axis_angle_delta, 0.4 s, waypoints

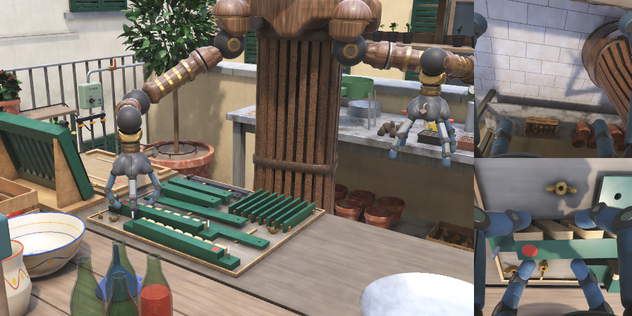R 723 -316 52, 0 0 -100, 85 53 0, 82, tips 0 -51 179, 51 0 179, 0 51 178, -51 0 179. L 395 550 244, 0 0 -100, 63 -77 0, 195, tips 0 110 179, 110 0 179, 0 -110 179, -110 0 179. Base. Camera 2086 582 728, -89 -35 -31, -37 93 1

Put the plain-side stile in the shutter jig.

right position: 0.8 3.5 5.0; rotation: 0.32 -0.09 -0.94 0.9; gripper: 8.2; thumb: 0.0 -0.1 0.0; index: 0.0 0.0 0.0; middle: -0.1 0.0 0.0; ring: 0.0 0.1 0.0
left position: 0.0 0.0 0.0; rotation: -0.61 -0.11 -0.78 0.7
base: 0.0 0.0 0.0
